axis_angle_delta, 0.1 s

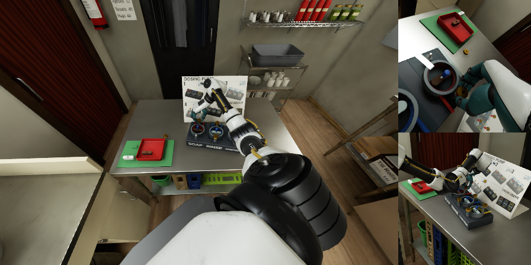R 498 -430 106, 0 0 -100, 47 88 0, 17, tips 16 30 124, 24 62 125, 5 61 125, -10 42 56, -22 42 51. Base. Head -40 50. Camera 52 -55 682, 49 -41 -77, -64 -77 0

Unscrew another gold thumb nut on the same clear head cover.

position: -0.1 0.0 0.0; rotation: -0.26 0.74 -0.62 0.5; gripper: 0.2; thumb: 0.0 2.5 -0.9; index: -0.2 -1.3 -0.5; middle: 0.0 -1.2 -0.5; ring: 0.0 0.0 0.0; little: 0.0 0.0 0.0
base: 0.0 0.0 0.0
